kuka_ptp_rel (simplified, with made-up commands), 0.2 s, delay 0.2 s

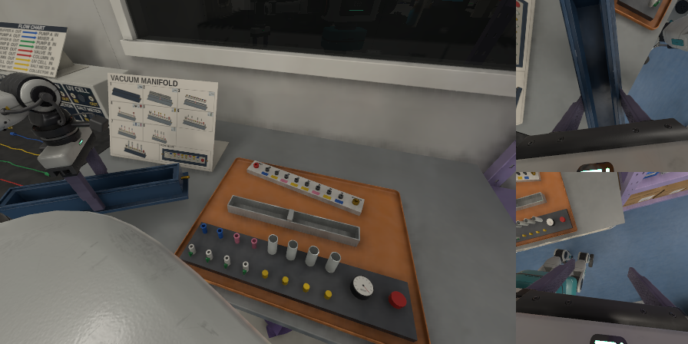R joints 4 133 28 108 -39 100 -148, 307 -314 405, 0 0 -100, 0 -100 0, 128. L joints 99 126 -94 110 -93 95 -52, 171 603 114, 0 -1 -100, -60 -80 1, 74. Torso joints 353. Base. Head 40 42. Camera 135 56 529, 57 48 -67, 64 -77 0

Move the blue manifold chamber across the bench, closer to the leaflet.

R: PTP_REL {A1 -0.01, A2 -0.06, A3 -0.04, A4 0.04, A5 -0.05, A6 -0.03, A7 -0.01}
L: PTP_REL {A1 1.21, A2 -0.44, A3 -2.06, A4 -1.24, A5 -1.19, A6 -0.99, A7 -6.60}
L: GRIP(64.0)
